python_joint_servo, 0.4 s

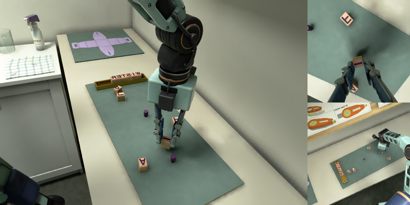R joints 14 41 28 101 -27 44 -37, 532 59 64, 0 0 -100, 90 -44 0, 25. Torso joints 387. Base. Camera 432 -331 476, 12 79 -60, 99 -12 5
arm.servo_j([0.251, 0.720, 0.492, 1.761, -0.463, 0.775, -0.647])
arm.gripper.move(0.025)
torso.move(0.387)
base.move(0.000, 0.000, 0.000)

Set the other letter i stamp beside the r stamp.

arm.servo_j([0.197, 0.630, 0.527, 1.798, -0.419, 0.827, -0.492])
arm.gripper.move(0.000)
